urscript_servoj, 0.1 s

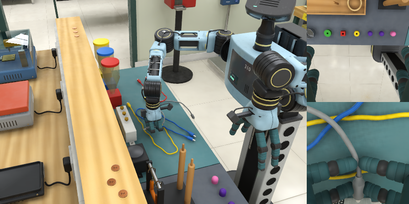R joints 90 33 -107 99 87 -73 -23, 457 -105 822, -1 0 -100, 0 100 0, 0, tips 19 -8 107, 19 8 108, -19 12 107, -19 -11 107. L joints 12 131 3 99 -47 98 -81, 360 415 1166, 0 0 -100, 0 -100 0, 112, tips 19 66 131, 19 -66 131, -19 -66 131, -19 66 131. Torso joints 654. Base. Camera 781 863 1690, -26 -78 -57, -95 31 1
servoj([1.5645, 0.5733, -1.8641, 1.7276, 1.5234, -1.2793, -0.4087]) # right
rq_move(255) # right
set_thumb([0.019, -0.008, 0.107]) # right
set_index([0.019, 0.008, 0.108]) # right
set_middle([-0.019, 0.012, 0.107]) # right
set_ring([-0.019, -0.011, 0.107]) # right
servoj([0.2115, 2.2897, 0.0552, 1.7332, -0.8190, 1.7135, -1.4104]) # left
rq_move(0) # left
set_thumb([0.019, 0.066, 0.131]) # left
set_index([0.019, -0.066, 0.131]) # left
set_middle([-0.019, -0.066, 0.131]) # left
set_ring([-0.019, 0.066, 0.131]) # left
set_torso([0.654])
set_base([0.000, 0.000, 0.0000])

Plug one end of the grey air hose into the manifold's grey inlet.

servoj([1.5594, 0.5744, -1.8661, 1.7251, 1.5137, -1.2698, -0.4030]) # right
set_thumb([0.019, 0.007, 0.094]) # right
set_index([0.019, -0.013, 0.086]) # right
set_middle([-0.019, -0.009, 0.086]) # right
set_ring([-0.019, 0.009, 0.086]) # right
set_base([0.000, 0.000, -0.0001])
